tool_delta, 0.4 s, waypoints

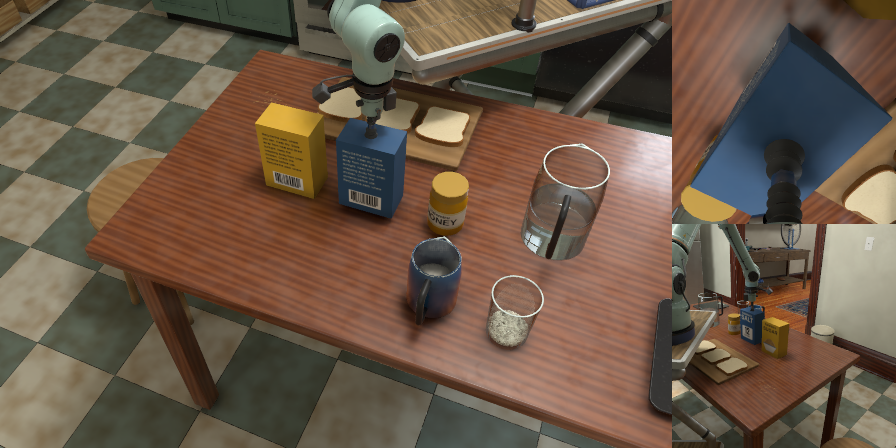R 32 742 872, -3 100 -3, -43 2 90, 0. Camera 924, -3 75 66, 100 4 0

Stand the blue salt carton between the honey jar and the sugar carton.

R500500509
